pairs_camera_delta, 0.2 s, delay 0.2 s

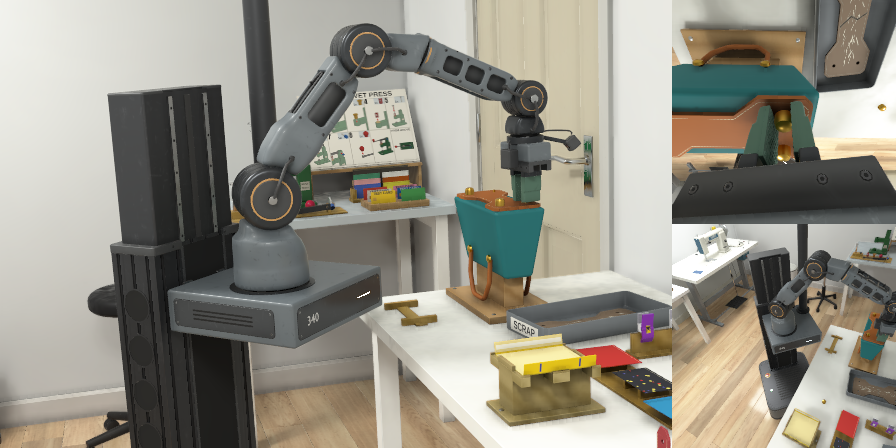R 372 -57 1879, 6 98 18, 41 14 -90, 17. Base. Camera 543, -6 -98 -18

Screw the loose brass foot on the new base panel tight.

position x=+0 y=+1 z=+0 rotation rx=-1.1 ry=-9.6 rz=-1.9 grip=+15 | base forward=+0 left=+0 turn_left=+0.0
